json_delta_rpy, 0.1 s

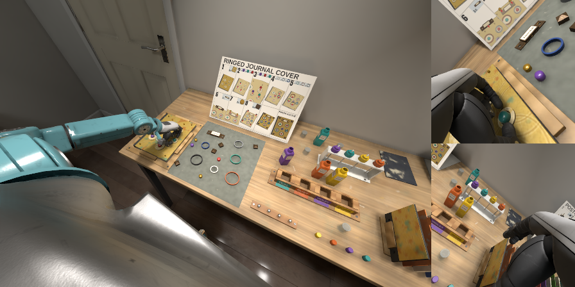R 400 -304 229, 0 0 -100, 100 0 0, 96, tips 15 -12 123, 21 106 124, 4 106 125. L 412 473 20, 0 0 -100, -100 -4 0, 15, tips 17 -26 107, 17 -68 108, 6 -43 74. Base. Head 34 51. Camera 117 43 598, 52 35 -78, 56 -83 0

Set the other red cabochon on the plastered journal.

{"left": {"position": {"x": 0.0, "y": 0.0, "z": 2.0}, "grip": 0.15}}
